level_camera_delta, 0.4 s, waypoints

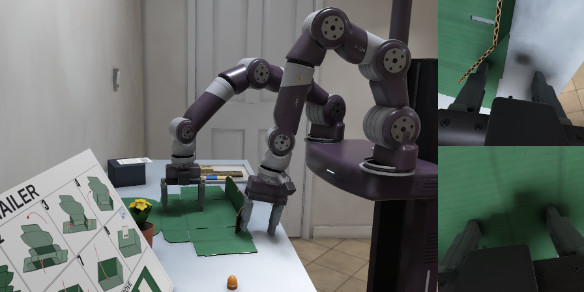R -98 398 1107, 0 100 0, -99 0 -17, 93. L 101 390 944, -21 98 -3, 96 21 16, 62. Base. Camera 413, 0 19 98, 100 -1 0

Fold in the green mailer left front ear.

R502517501501500501501 L462499560503500478501 B500500500
